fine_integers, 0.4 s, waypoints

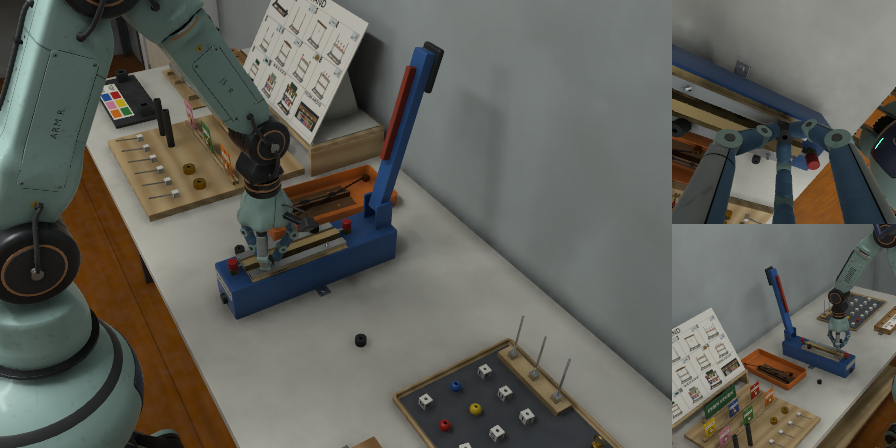R 333 36 109, 0 1 -100, -100 7 0, 14, tips 0 -14 146, 14 7 146, -13 7 146. Base. Camera 13 -769 863, 39 68 -62, 87 -49 0
33285,3566,10907,-21362,22975,124,1386,0,-1411,14598,1366,721,14597,-1331,743,14570,0,0,0

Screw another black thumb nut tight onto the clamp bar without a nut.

33275,3601,10052,-21305,23010,118,0,0,-423,14096,54,8,13836,-86,79,13901,0,0,0
